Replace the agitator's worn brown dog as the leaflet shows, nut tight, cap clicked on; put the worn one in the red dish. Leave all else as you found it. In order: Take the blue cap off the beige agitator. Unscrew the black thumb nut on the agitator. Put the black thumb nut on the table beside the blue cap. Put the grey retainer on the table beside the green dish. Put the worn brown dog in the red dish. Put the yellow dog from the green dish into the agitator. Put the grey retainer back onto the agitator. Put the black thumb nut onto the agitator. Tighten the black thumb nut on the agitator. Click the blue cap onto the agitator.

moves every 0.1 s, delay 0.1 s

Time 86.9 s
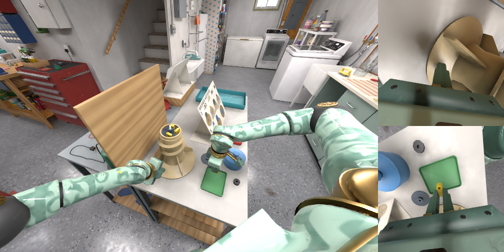C540 R530632329500600501458501409010e598554321 L466654339528582550541442571000e409572264 E474541

R482443509499475499500
R478445511500473500500
R473447513500472500500
R469451516500471499500
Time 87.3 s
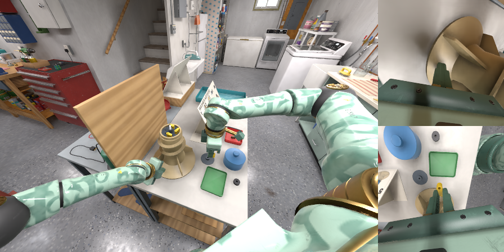C541 R522608332500600501493501400010e594543325 L466654339528582550541442571000e409572264 E474541

R465455518499471499500
R462458519499470500500
R459463521500471500500
R455467523501471500500
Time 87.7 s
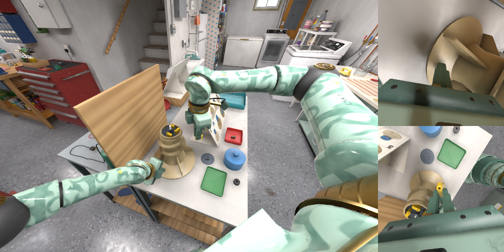C541 R509591339500600499530499405010e581533330 L466654338528582550541442571000e409572264 E474541

R451474525501472500500
R450480526501474501500
R450490526500477501500
R452500525501479501500
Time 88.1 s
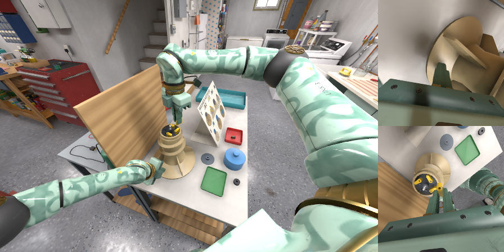C541 R489580349501600500565499424010e560524333 L466654338528582550541442571000e409572264 E474541

R461514521501483500500
R472523515501487500500
R484527509501491501500
R493527505501495501500
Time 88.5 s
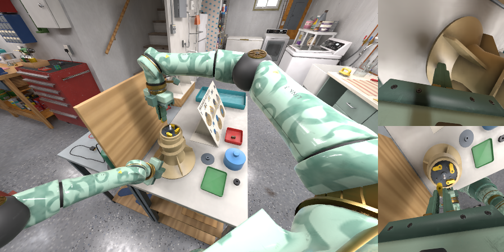C541 R472584357501600499582499443010e540526332 L466654338528582550541442571000e410572264 E474541

R498522502
R500513501500499500500
R500506500
hold
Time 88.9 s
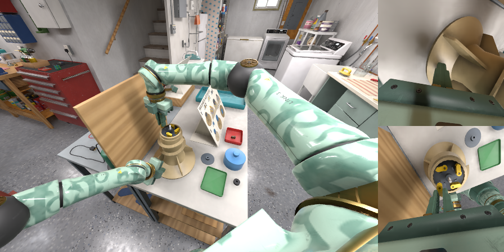C541 R470592358500600500585500448010e538531333 L466654338528582550541442571000e409572264 E474541

hold
hold
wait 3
R501506500
R501511500
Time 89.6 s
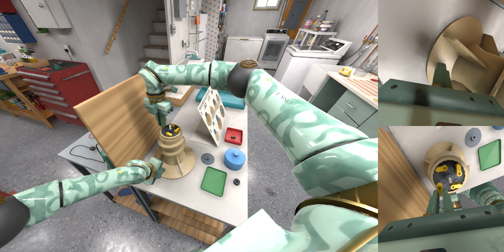C541 R470593358500600500585500448010e538531333 L466654338528582550541442571000e409572264 E474541

R501509500
R500504500
R500506500
R500511500
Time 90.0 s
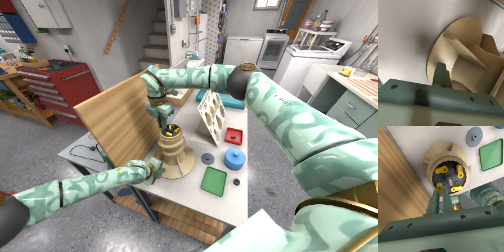C541 R470596358500600500585500448010e538533333 L466654338528582550541442571000e409572264 E474541

R500512500
R500510500
R500506500
R500504500
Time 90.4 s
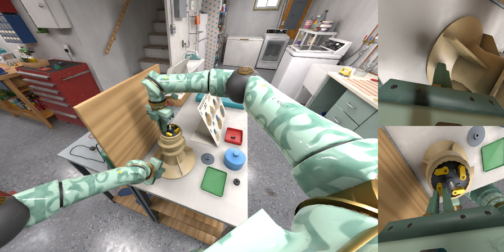C541 R470601358500600500585500448010e537536333 L466654338528582550541442571000e409572264 E474541

hold
hold
R500502500500500500511
hold
hold
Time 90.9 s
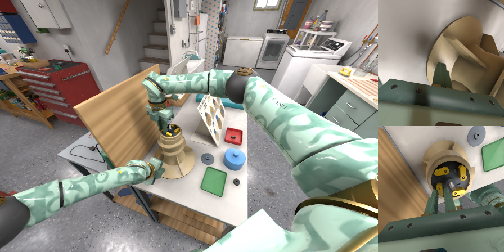C541 R470602358500600500585500448021e537536333 L466654339528582550541442571000e409572264 E474541

hold
R500497500
R500492500
R501483500
R501474500
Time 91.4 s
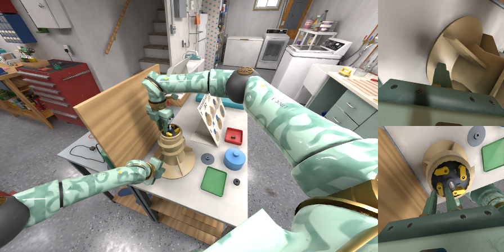C541 R470601358500600500585500448021e537535333 L466654338528582550541442571000e409572264 E474541

R506469500
R516468500500499500500
R532473500500498500500
R548479501500497500500
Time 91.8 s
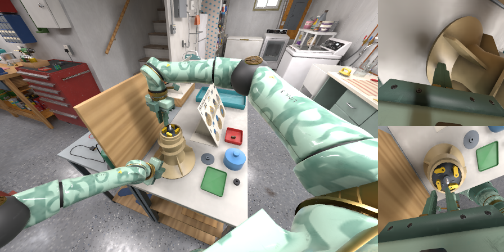C541 R473589358500600500585500448021e541528333 L466654339528582550541442571000e410572264 E474541

R559490501500496500500
R563501501499495500500
R561516501499495499500
R557530501499495499500
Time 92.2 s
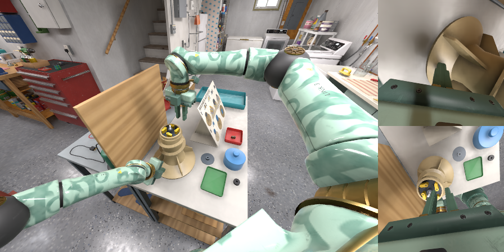C541 R495584359499600501588501453021e564525333 L466654338528582550541442571000e409572264 E474541

R550541500499495499500
R543549500500494499500
R533554500500494499500
R526559500500495500500
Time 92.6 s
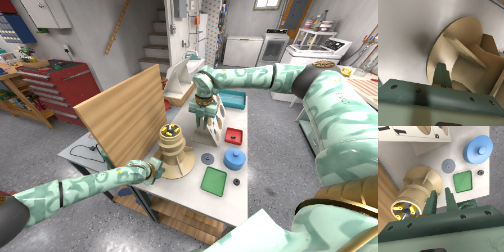C541 R517599359500600500592500460021e582532330 L466654338528582550541442571000e409572264 E474541

R520561500500495500500
R515562500500495500500
R510560500500496500500
R506555500500497500500
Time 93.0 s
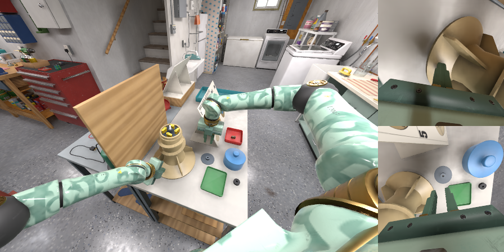C541 R526625360500600500594500467021e586544329 L466654338528582550541442571000e409572264 E474541

R503547501501497500500
R501538501
R500527500
R499516500
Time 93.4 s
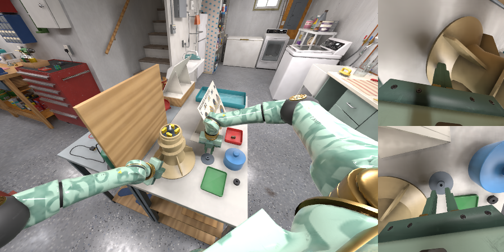C541 R528645360500600500596500471021e582554329 L466654338528582550541442571000e409572264 E474541

R499508500
R500503500
R500501500
hold
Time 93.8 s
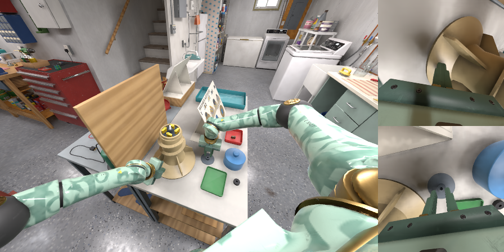C541 R528650360500600500596500471021e581557329 L466654338528582550541442571000e409572264 E474541

hold
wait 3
R500500500500499500516
hold
R500500500500500500500
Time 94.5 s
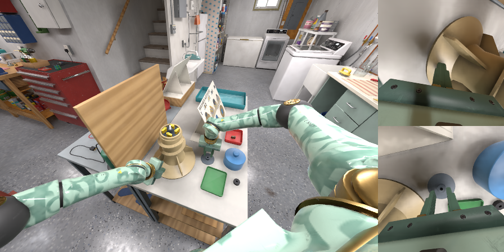C541 R528650360500600500596500472037e581557329 L466654338528582550541442571000e409572264 E474541

hold
R500503499
R500508499
R500511499
R500512499
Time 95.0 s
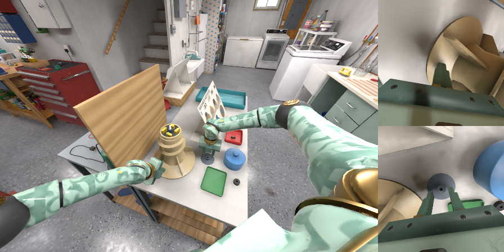C541 R528652360500600500596500471037e581557329 L466654338528582550541442571000e409572264 E474541

R500511500
R500509500
R500506500
R500504500
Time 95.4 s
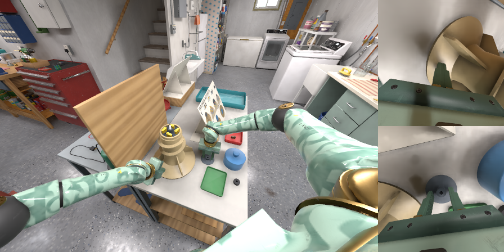C541 R528657359500600500596500471037e579560329 L466654338528582550541442571000e409572264 E474541

R500502500
R500501500
hold
hold
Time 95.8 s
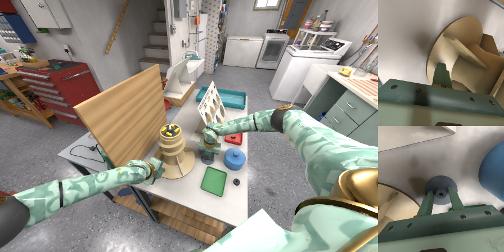C541 R528658359500600500596500471037e579561329 L466654338528582550541442571000e409572264 E474541

R500500500500500500463
hold
hold
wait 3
R500494500
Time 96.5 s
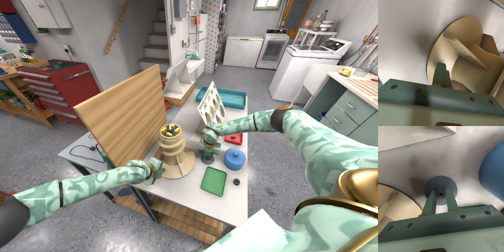C541 R528658359500600500596500471023e579561329 L466654338528582550541442571000e409572264 E474541

R500486500
R500473500
R499462499
R498450500499499500500
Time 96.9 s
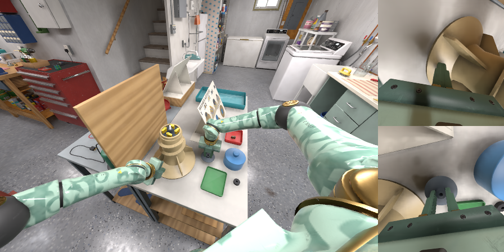C541 R528650359500600501596500471023e581558329 L466654338528582550541442571000e409572264 E474541

R497441500
R494436500499498500500
R490434500
R487435499499498499500
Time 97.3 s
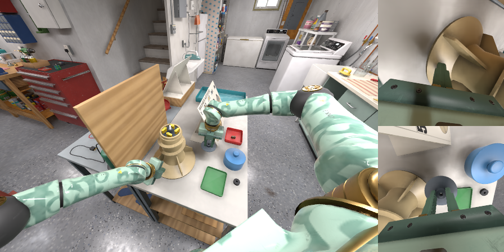C541 R526625360499600501596501473023e586546329 L466654339528582550541442571000e409572264 E474541

R482436499499498499500
R476438500500497499500
R471441500
R463446500500498500500
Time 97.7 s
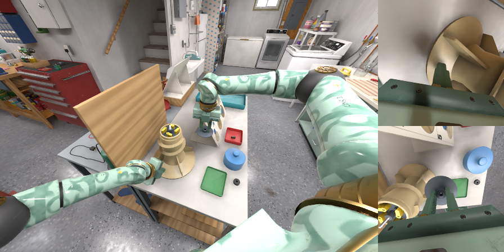C541 R517599359500600501597500476023e584534329 L466654339528582550541442571000e409572264 E474541

R457453500499498500500
R455468500
R456483500500499500500
R465498500
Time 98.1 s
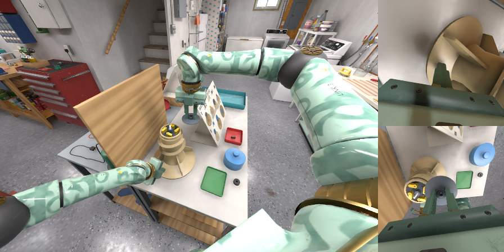C541 R500582359501600500598499478023e569524332 L466654339528582550541442571000e409572264 E474541

R476508500
R488512501
R496511501
hold
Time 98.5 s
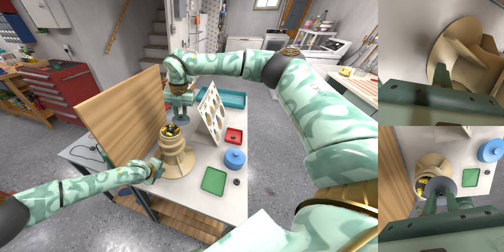C541 R491585359500600500598499479023e559525333 L466654338528582550541442571000e409572264 E474541

R500502500
R501500500500499500500
hold
R500500500
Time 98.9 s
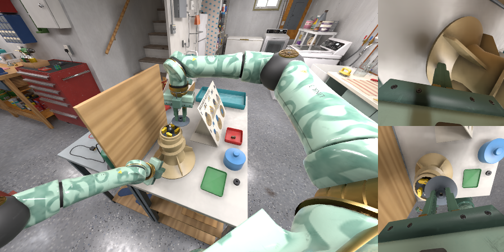C541 R491586359500600500598500480023e559526334 L466654338528582550541442571000e409572264 E474541

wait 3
R497497499
R491494499
R480494500
R472498500
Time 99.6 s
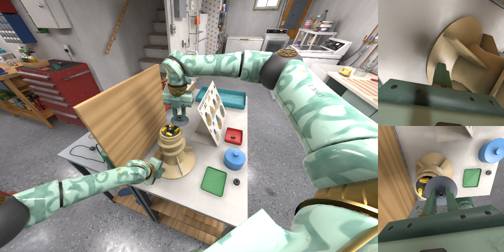C541 R489585359500600500598500480023e557526334 L466654338528582550541442571000e409572264 E474541

R473506500
R480513500
R490516500
R497516500
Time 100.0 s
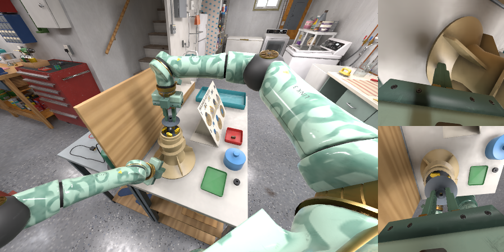C541 R479587359501600500598499480023e547527334 L466654338528582550541442571000e410572264 E474541

R500515500
R500514500
R500514500
R500513500
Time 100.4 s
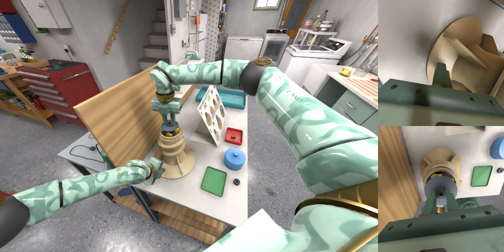C541 R478593359500600500598500480023e546531334 L466654338528582550541442571000e409572264 E474541

R500510500
R500508500
R500504500
hold
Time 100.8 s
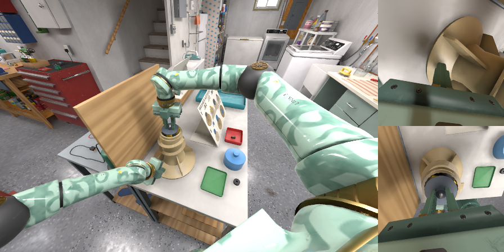C541 R478598359500600500598500480023e546533334 L466654338528582550541442571000e409572264 E474541

hold
R500502500500500500519
hold
hold
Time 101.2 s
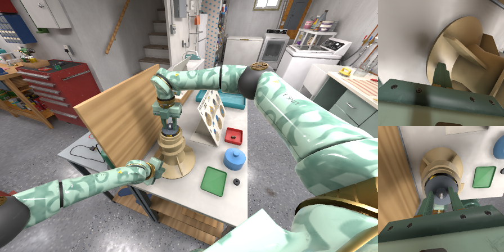C540 R478599359500600500598500480036e546533334 L466654339528582551541442571000e409572264 E474541

hold
R501499500
R501493499
R501484499
R501473499
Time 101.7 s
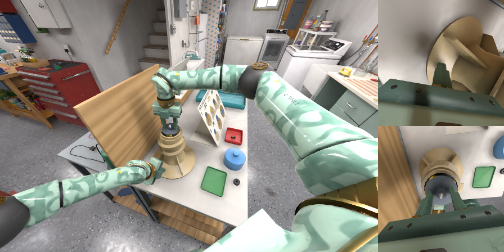C541 R479598359500600500598500480042e546533334 L466654338528582550541442571000e409572264 E474541

R507472497500499500500
R516477493500497500500
R528488488500496500500
R540499483499494500500
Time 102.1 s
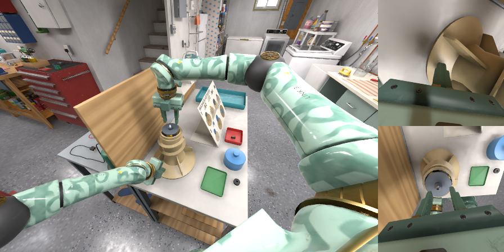C541 R482587358500600500598500482042e550527334 L466654339528582550541442571000e410572264 E474541

R549510480499492500500
R553519478499491500500
R553525476499490499500
R553529476500489499500
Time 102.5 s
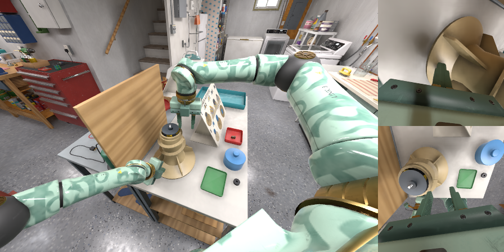C541 R500590350499600500600501492042e571527332 L466654338528582550541442571000e409572264 E474541

R552532477500488499500
R551534477499487499500
R549535478499488499500
R548536479499488500500
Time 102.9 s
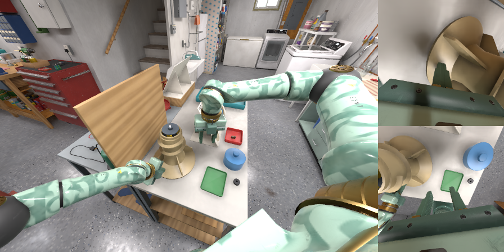C541 R519601342500600501600500507042e592534326 L466654338528582550541442571000e409572264 E474541

R547539479499488500500
R546541480500488499500
R543543481500489499500
R540545482500490500500
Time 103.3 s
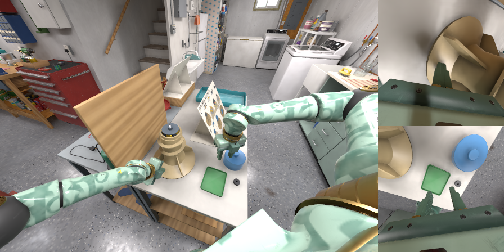C541 R540617333500600500597501524042e608541314 L466654338528582550541442571000e409572264 E474541

R535544484500491500500
R529543487500493500500
R520539491500495500500
R512533495500497499500
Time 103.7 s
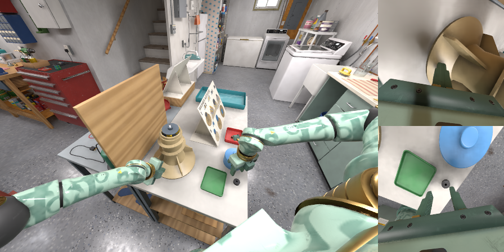C541 R557638325500600500592501539042e616546306 L466654338528582550541442571000e409572264 E474541

R506524498500498499500
R502516499
R500509500
hold
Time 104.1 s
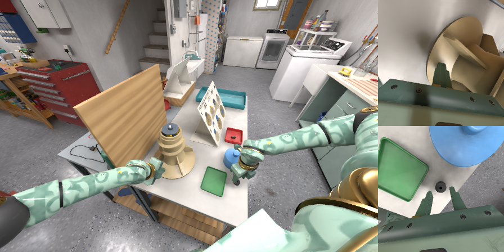C541 R560650324500600499591500542042e614549308 L466654338528582550541442571000e409572264 E474541

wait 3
R500500500
hold
hold
R500505499
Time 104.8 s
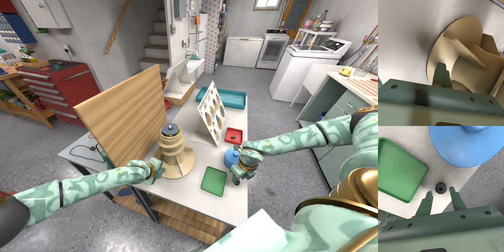C541 R560651324500600500591500542042e613549308 L466654338528582550541442571000e409572264 E474541

R500510499
R500512500
R500511501
R499509500501500501500e498506501
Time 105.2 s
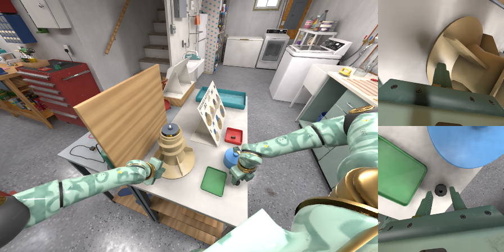C541 R560654324500600500591500542042e612550310 L466654338528582550541442571000e409572264 E474541

R500507500e500506499
R501505500e499506499
R500503500
hold
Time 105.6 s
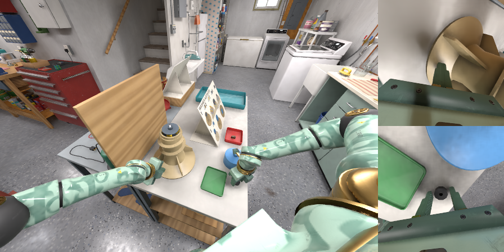C541 R560657324500600500591500542042e611552310 L466654338528582550541442571000e409572264 E474541

hold
R500500500
hold
R500500500500500500460
R500500500500500500460
R500500500500500500471
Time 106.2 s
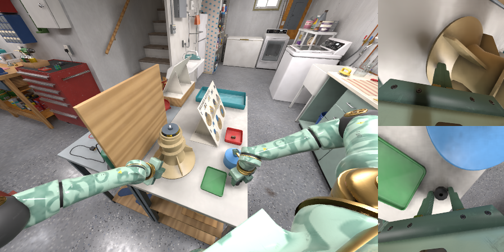C541 R560658324500600500591500542036e611553310 L466654338528582550541442571000e409572264 E474541

hold
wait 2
R500494500
R500488500
R498478501
